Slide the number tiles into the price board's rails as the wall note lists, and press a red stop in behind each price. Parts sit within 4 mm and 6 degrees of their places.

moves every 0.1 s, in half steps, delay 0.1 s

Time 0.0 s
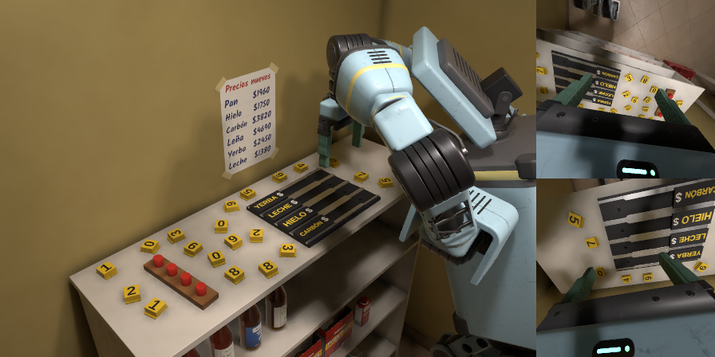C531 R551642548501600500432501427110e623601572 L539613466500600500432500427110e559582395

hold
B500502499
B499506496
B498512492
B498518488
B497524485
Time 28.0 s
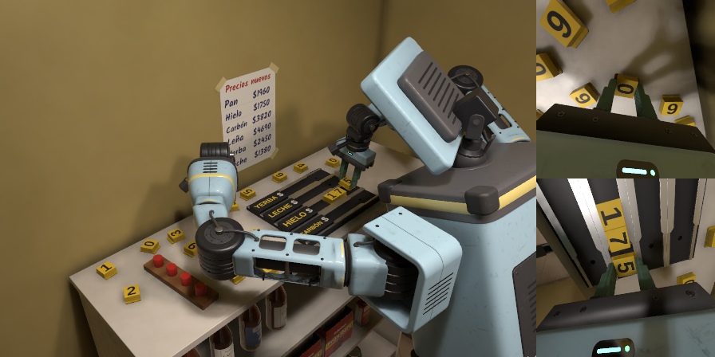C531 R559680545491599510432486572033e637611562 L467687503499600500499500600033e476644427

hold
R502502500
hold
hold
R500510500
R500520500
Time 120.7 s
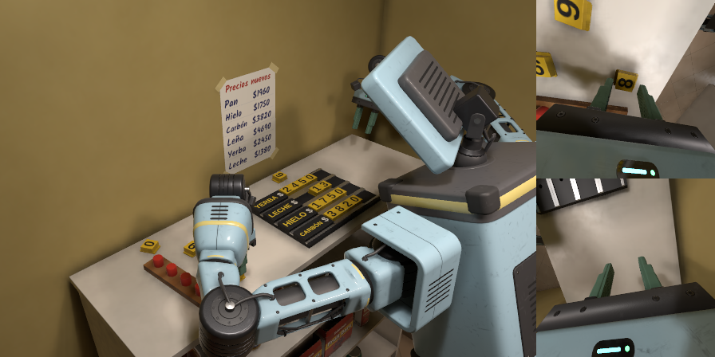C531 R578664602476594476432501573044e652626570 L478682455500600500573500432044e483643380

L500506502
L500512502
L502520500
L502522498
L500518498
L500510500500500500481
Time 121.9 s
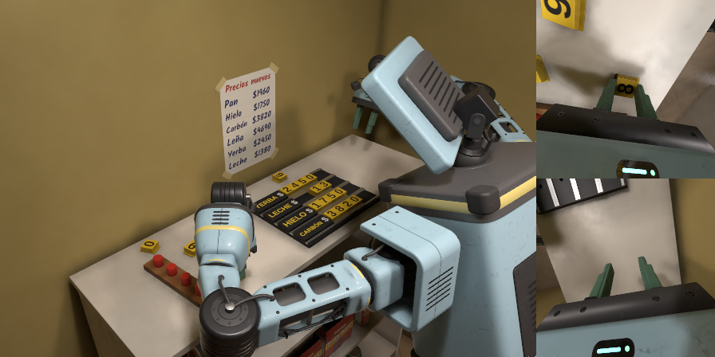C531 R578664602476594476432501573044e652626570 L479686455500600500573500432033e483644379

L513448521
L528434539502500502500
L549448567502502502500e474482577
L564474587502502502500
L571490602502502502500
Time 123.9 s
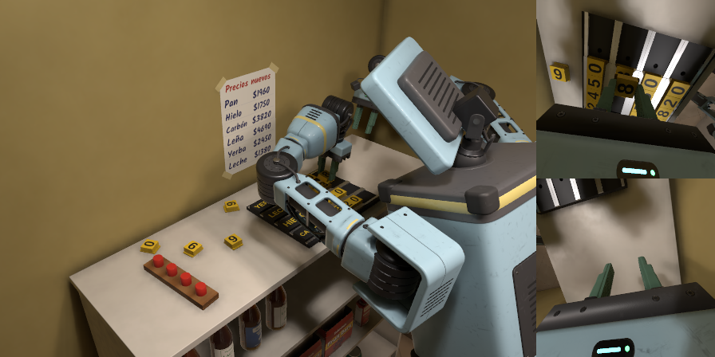C531 R578664602476594476432501573044e652626570 L544673548492599508568512428033e507634480

L515528527
L503528510
L500520502
L500510500
L498504500
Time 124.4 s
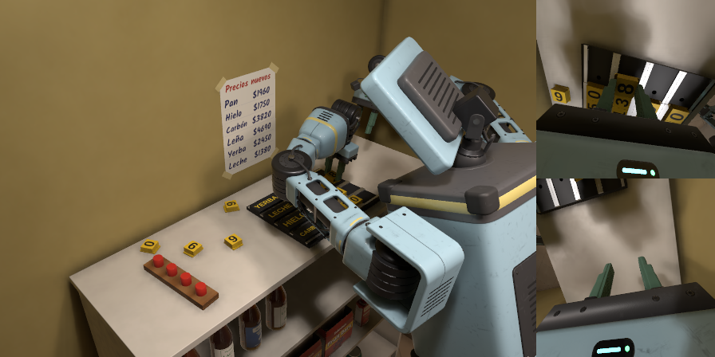C531 R578664602476594476432501573044e652626570 L549679555491599510568514428033e513637485

hold
hold
hold
L500510498
L500518498502500500500
L500514496500500500500
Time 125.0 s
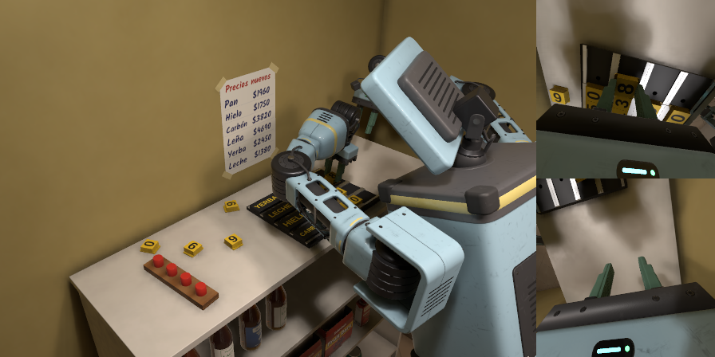C531 R578664602476594476432501573044e652626570 L549681555491599510568514428033e513637484

L502506496496500498500
L502504498489500489500
L500506500483500483500
L498506502487500487500
L498506504
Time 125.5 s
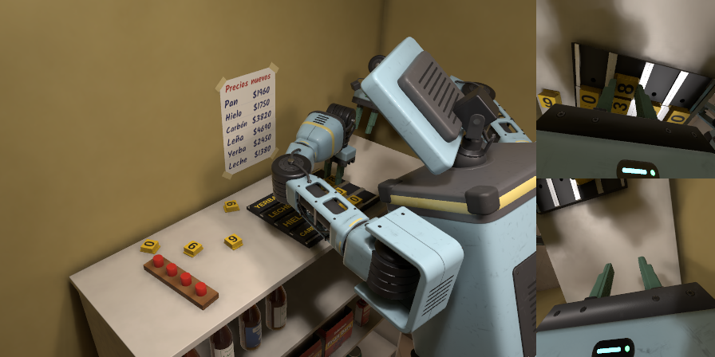C531 R578664602476594476432501573044e652626570 L549683554498600503568504427033e514639485

L498506502500500500500
hold
hold
L494504496
L487504489
L477504481
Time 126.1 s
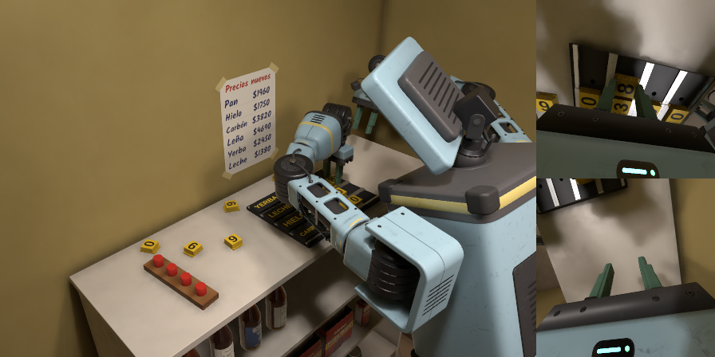C531 R579665602476594476432501573044e652626570 L549683554500600500568500427033e514640486

L471504474
L469502472
L473502477
L483502485
L490502491500500500511
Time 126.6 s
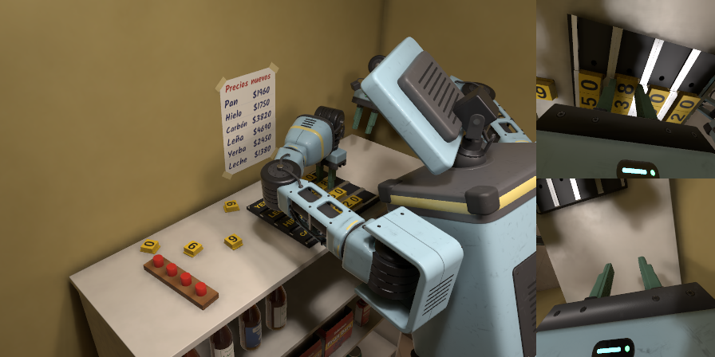C531 R578664602476594476432501573044e652626570 L542683548500600501568501427033e507640480

hold
hold
hold
hold
hold
hold
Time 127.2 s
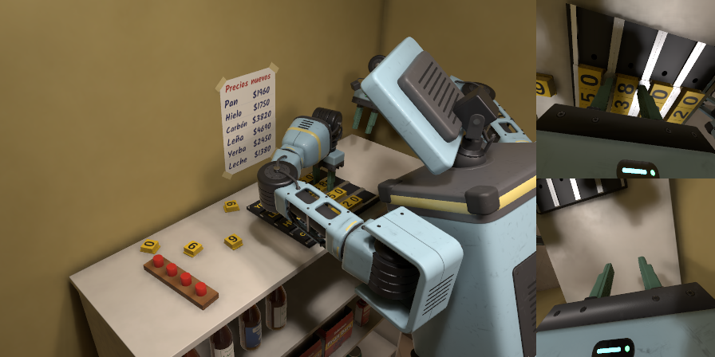C531 R578664602476594476432501573044e652626570 L541684547500600501568501427044e505641479

L500486500
L496474498
L479472489500496498500
L457480476502492496500
L428488460504490496500
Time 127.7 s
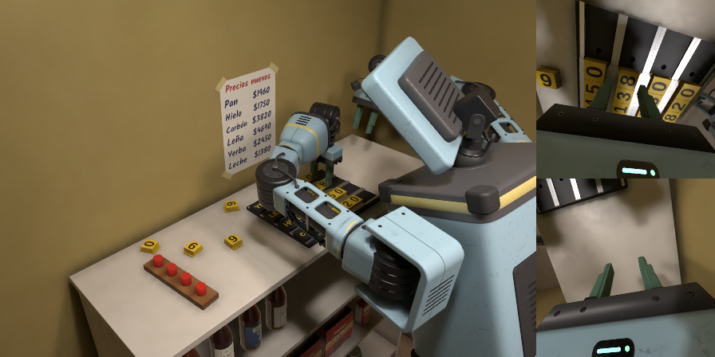C531 R579664602476594476432501573044e652626570 L538679546501600501570500428044e504639478

L405496447506488494500
L391500440506486492500
L387502436506486494500
L389500438506486494500
L387500438506486494500
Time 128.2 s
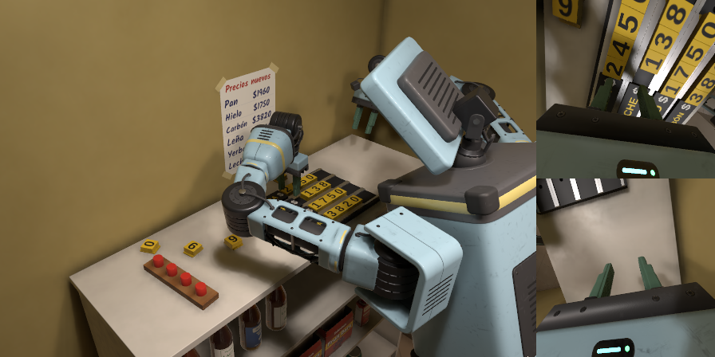C531 R578664602476594476432501573044e652626570 L511678531505600508578501437044e487641457

L387500438506486494500
L385500436506486494500e469502408
L385500436506486494500
L387500438508486496500
L389500440508486496500
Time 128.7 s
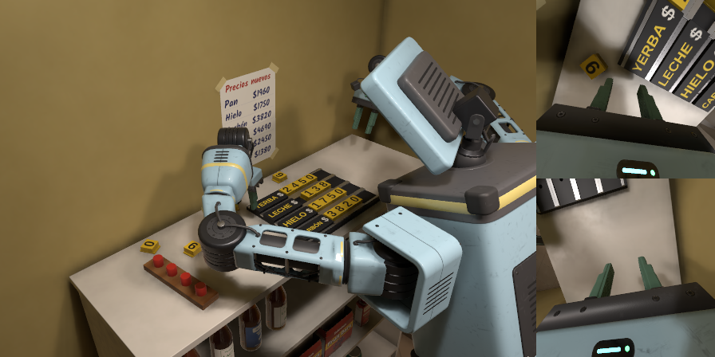C531 R578664602476594476432501573044e652626570 L481678514510598516585500448044e477643432

L387500438506486496500
L385500438506486496500
L385500438508486496500
L385500438508486496500
L387500438508486498500
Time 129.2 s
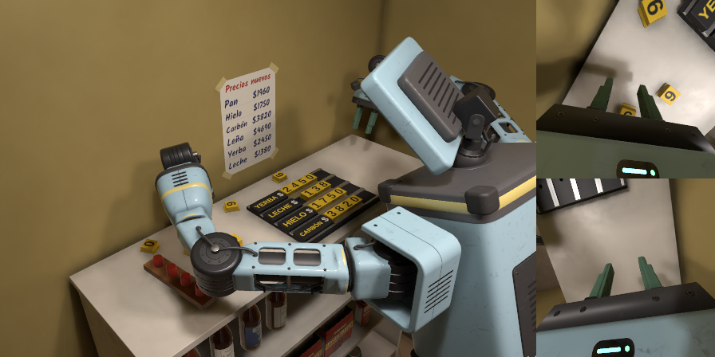C531 R578664602476594476432501573044e652626570 L450678497511596524591500459044e475645417

L389500440508486498500
L397500445508486498500
L420504456506490498500
L445508471504492500500
L471512486
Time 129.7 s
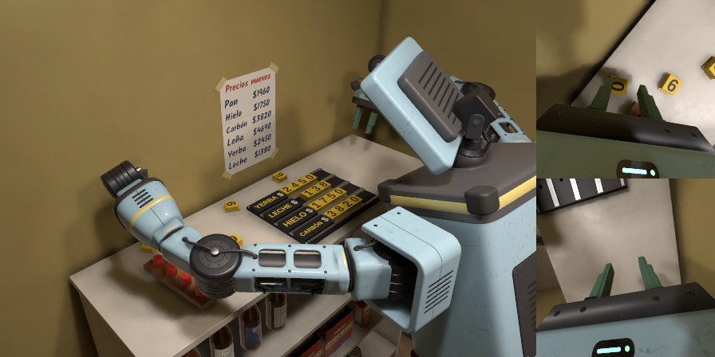C531 R578664602476594476432501573044e652626570 L424678482511594532595499470044e475644415

L488512495
L498510500
L500506500
hold
hold
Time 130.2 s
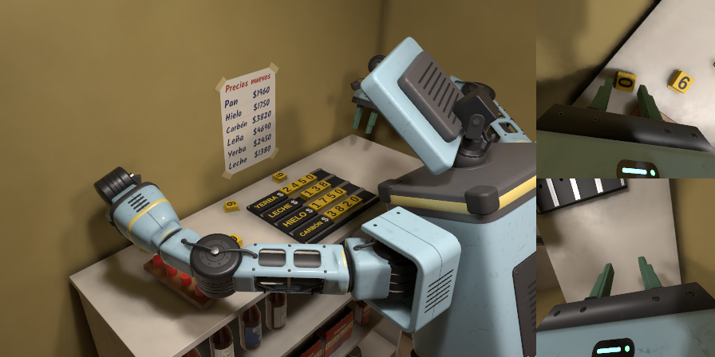C531 R578664602476594476432501573044e652626570 L422681481510594532596500471044e475645416

hold
L500506502
L500512500
L500518500
L500522500
L500518500
L500510500502500500480
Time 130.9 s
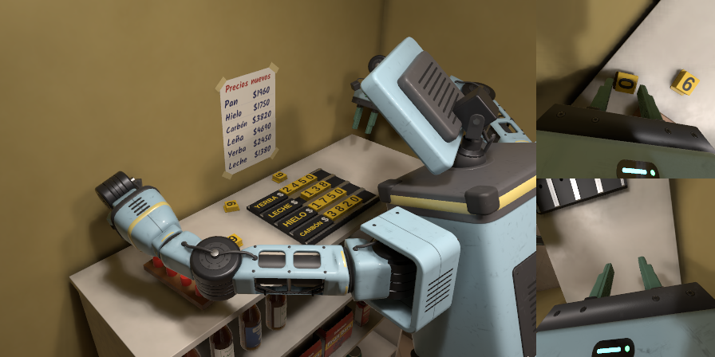C531 R578664602476594476432501573044e652626570 L422684481510594532596500471044e475647415

hold
hold
hold
L500498500
L502488500
L506472504
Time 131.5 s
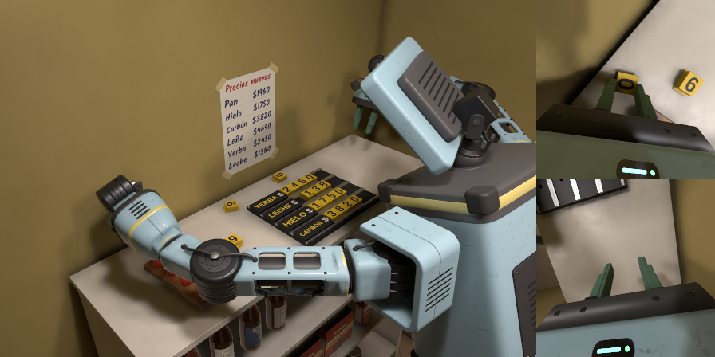C531 R578664602476594476432501573044e652626570 L422685481510594533596500471033e475647414

L523448513500502500500e500474496
L545434526500506500500
L576448544500510502500
L601474557500512502500
L615490564502514502500
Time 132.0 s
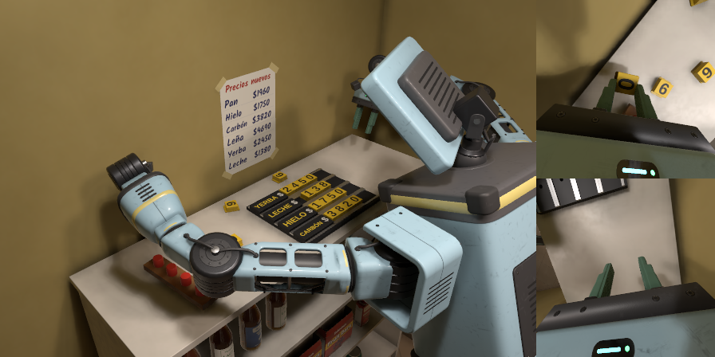C531 R578664602476594476432501573044e652626570 L431673487510594533595502467033e475643413

L619498566502514502500
L623500570502516502500
L623500570502516502500
L621500570502514502500e500498538
L623500570502514502500e504496548
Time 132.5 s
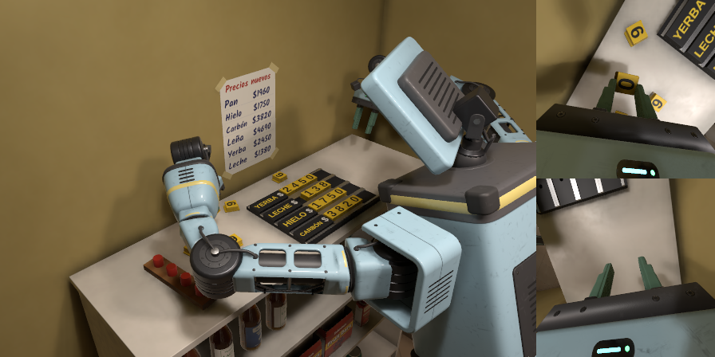C531 R578664602476594476432501573044e652626570 L463672505511594532589505455033e475644416

L621500568502514502500e505498558
L621498570504514502500e509496567
L621506568502514500500
L621494568504514502500
L621500568502514502500
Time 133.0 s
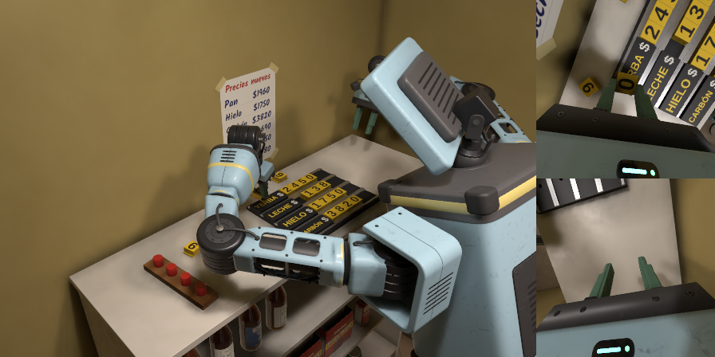C531 R578664602476594476432501573044e652626570 L496672524513594533583508444033e477643432

L621500568502516502500
L619500568504514502500
L619500568504514502500
L617500566504514502500e555486589
L609502562502514502500
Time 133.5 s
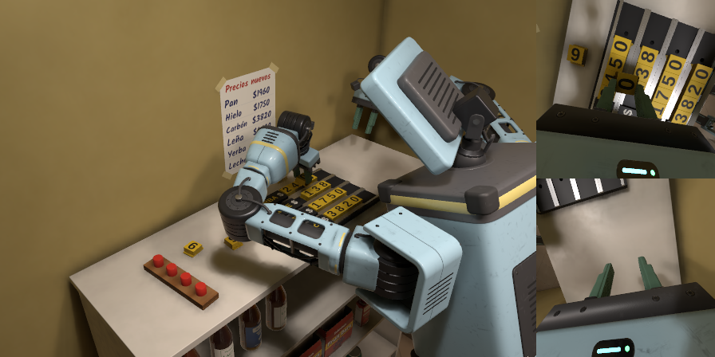C531 R578664602476594476432501573044e652626570 L528672542515593533574511434033e487642458

L586510550504510502500
L558524533502508502500
L529528518
L510526505
L502520500
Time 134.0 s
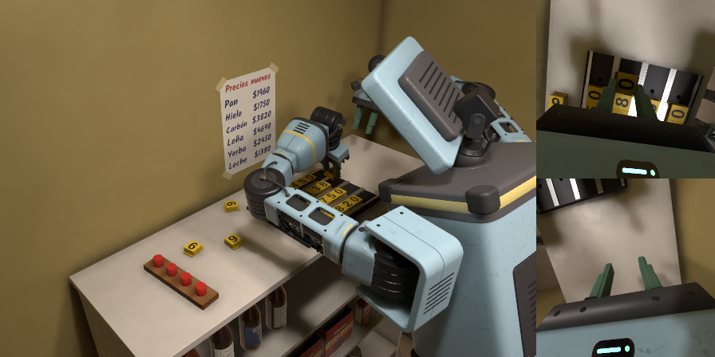C531 R578665602476594476432501573044e652626570 L548676554516593533567514428033e498642473

L500510500
hold
hold
hold
L498512500502500500500
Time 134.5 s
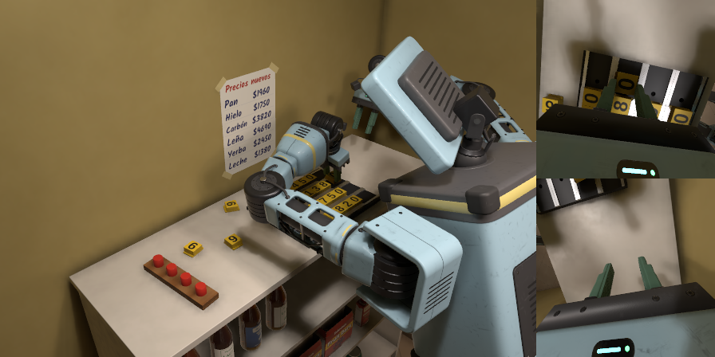C531 R578664602476594476432501573044e652626570 L549679554516593533568514428033e498644473

L498522500
L500518498
L502506496496500498500
L502504498489500489500
L500508502481500481500
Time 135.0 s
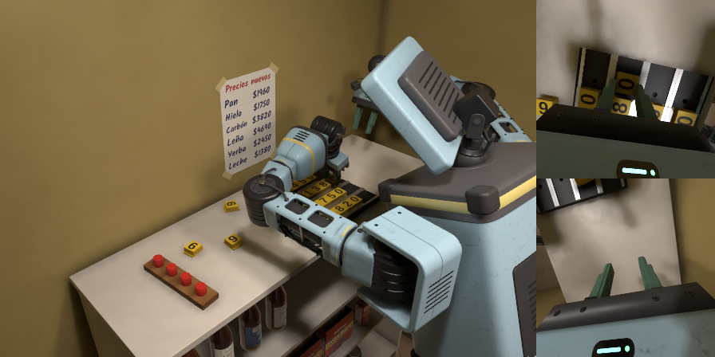C531 R578664602476594476432501573044e652626570 L549682554517593532568512428033e498645472

L500508502487500485500
L498506502
L498506502
L498506502498500502500
hold
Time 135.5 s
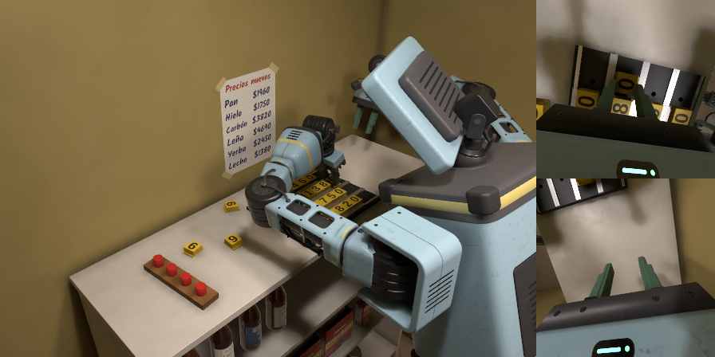C531 R579664602476594476432501573044e652626570 L548683554525594525568501427033e499647473

hold
L494506496
L489506489
L479504483
L473504477
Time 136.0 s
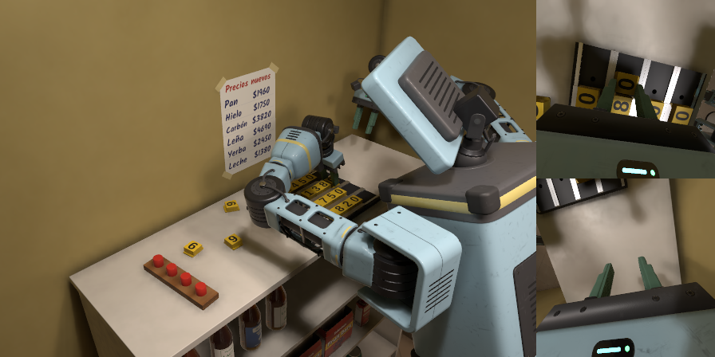C531 R579664602476594476432501573044e652626570 L547683553525594524568501427033e498647473

L471504474
L473504477
L481504483
L489504489
L494504494
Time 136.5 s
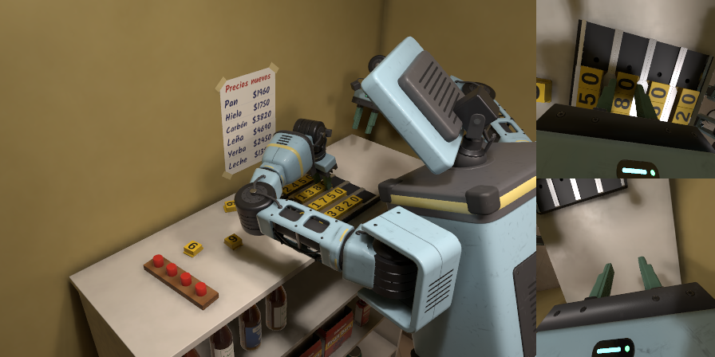C531 R578664602476594476432501573044e652626570 L541683547525594524568501427033e493648467

L496504498500500500511
hold
hold
hold
hold
hold
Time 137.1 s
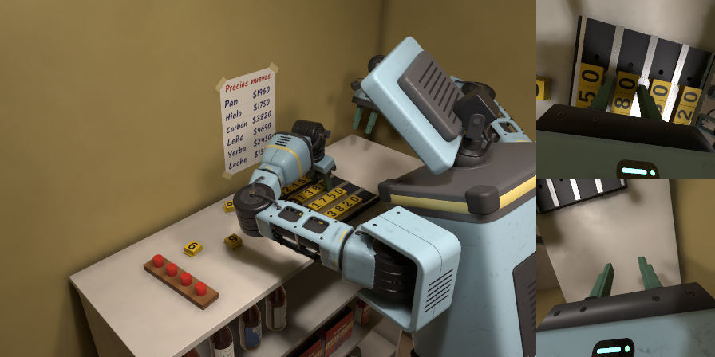C531 R578664602476594476432501573044e652626570 L541683547525594524568501427044e493648466

hold
L500486498
L496472494500498500500
L483462479498492502500
L466462458496486504492
L446476429494480504500
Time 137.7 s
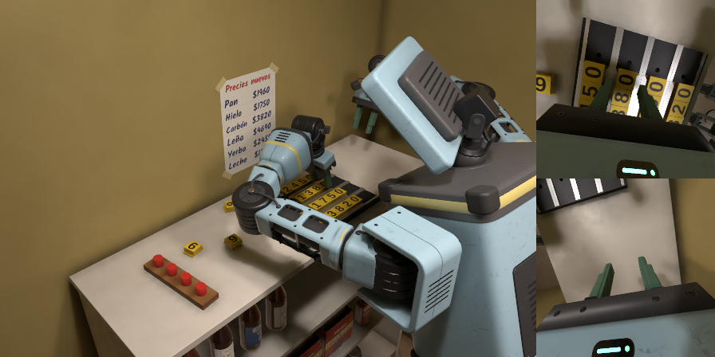C531 R578664602476594476432501573044e652626570 L539678545524594524570501429044e492645465

L427492406492474506500
L415500392492470506500
L416500390492468506500e454492387
L416502386490468505500e462490382
L416502386488470503500
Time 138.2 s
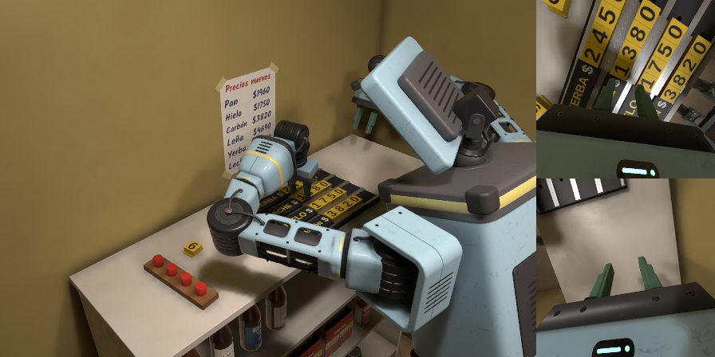C531 R578664602476594476432501573044e652626570 L520675520513596523585501448036e479643441

L414500385488470503500
L414502385490468503500
L414502383490468503500
L414502383488470503500
L414500385488470501500
